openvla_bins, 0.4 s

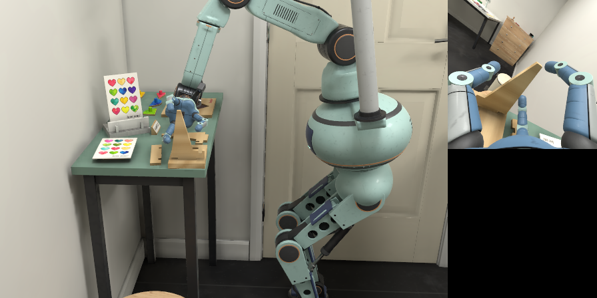R -119 -63 1351, -1 40 -92, -99 -13 -5, 85, tips 0 -50 146, 43 26 147, -44 25 147. Camera 586, -1 -92 -39

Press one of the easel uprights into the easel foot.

124 124 123 164 129 122 152 128 128 128 128 128 128 128 128 128
